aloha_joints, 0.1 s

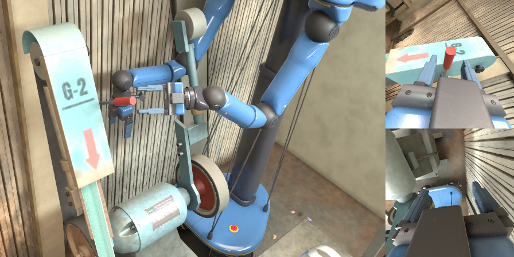R joints 0 22 78 0 -99 0, 567 -215 896, 0 0 -100, 0 -100 0, 94. L joints -6 19 108 31 -40 28, 708 74 1259, 90 -43 2, -28 -55 79, 54. Torso joints 763. Camera 1336 835 1952, -59 -52 -61, -73 66 15
[-0.110, 0.330, 1.879, 0.532, -0.693, 0.485, 0.57, 0.000, 0.377, 1.359, 0.000, -1.736, 0.000, 1.00, 0.763]

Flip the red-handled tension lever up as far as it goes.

[-0.128, 0.391, 1.782, 0.530, -0.652, 0.475, 0.15, 0.000, 0.375, 1.363, 0.000, -1.738, 0.000, 1.00, 0.762]
